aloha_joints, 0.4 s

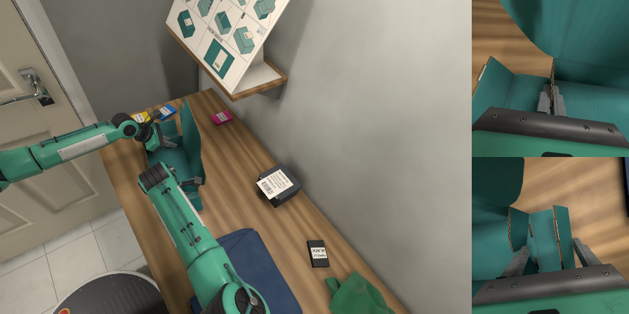R joints 50 1 -95 80 36 -79 106, 481 116 44, 25 -2 -97, -32 -94 -6, 84. L joints 0 21 -2 87 39 -45 -27, 599 349 30, 66 -23 -71, -34 -94 -2, 4. Torso joints 831. Base. Camera 330 -204 803, 46 37 -81, 75 -64 13
[0.002, 0.368, -0.033, 1.527, 0.676, -0.792, -0.478, 0.04, 0.867, 0.022, -1.651, 1.389, 0.627, -1.379, 1.852, 0.76, 0.831, 0.000, 0.000, 0.000]

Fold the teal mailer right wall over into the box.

[-0.004, 0.372, -0.046, 1.514, 0.707, -0.776, -0.509, 0.00, 0.845, 0.124, -1.577, 1.513, 0.589, -1.124, 1.850, 0.81, 0.830, 0.000, 0.000, 0.000]
